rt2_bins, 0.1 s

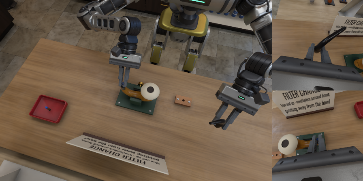R 501 -194 120, 68 4 -74, 7 -100 0, 8. L 572 164 159, 71 -18 -68, -24 -97 0, 22. Camera 763 -70 679, -40 -11 -91, -27 96 1

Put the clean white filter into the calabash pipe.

0 129 128 127 128 128 128 239 128 128 128 128 128 128 254
